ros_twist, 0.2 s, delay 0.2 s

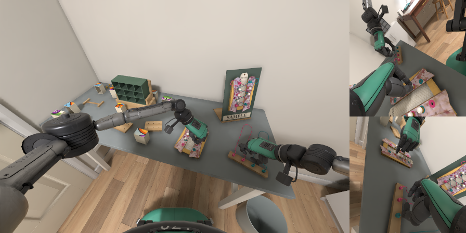R 348 -322 44, 9 -7 -99, 82 57 4, 7, tips 17 31 107, 18 63 107, 6 43 74, -10 40 66, -21 39 59. L 425 -108 41, 6 -9 -99, 48 87 -5, 0, tips 14 -40 125, 17 -50 125, 6 -43 67, -10 -41 60, -21 -40 54. Base. Head 0 41. Camera 119 1 538, 69 0 -72, 0 -100 0

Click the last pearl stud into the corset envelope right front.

right_twist: {linear: {x: -0.001, y: 0.002, z: -0.026}, angular: {x: 0.00, y: 0.00, z: 0.00}}
right_gripper: {position: 0.007}
right_thumb: {thumb_x: 0.000, thumb_y: 0.000, thumb_z: 0.000}
right_index: {index_x: 0.000, index_y: 0.000, index_z: 0.000}
right_middle: {middle_x: 0.000, middle_y: 0.000, middle_z: 0.000}
right_ring: {ring_x: 0.000, ring_y: 0.000, ring_z: 0.000}
right_little: {little_x: 0.000, little_y: 0.000, little_z: 0.000}
left_twist: {linear: {x: -0.004, y: 0.017, z: 0.102}, angular: {x: 0.00, y: 0.04, z: 0.11}}
left_gripper: {position: 0.000}
left_thumb: {thumb_x: 0.007, thumb_y: -0.064, thumb_z: -0.023}
left_index: {index_x: 0.013, index_y: 0.064, index_z: -0.026}
left_middle: {middle_x: 0.000, middle_y: -0.002, middle_z: -0.010}
left_ring: {ring_x: -0.002, ring_y: 0.000, ring_z: -0.013}
left_little: {little_x: 0.001, little_y: -0.002, little_z: -0.010}
cmd_vel: {linear: {x: 0.000, y: 0.000}, angular: {z: 0.00}}
head: {pan: 0.00, tilt: 0.00}
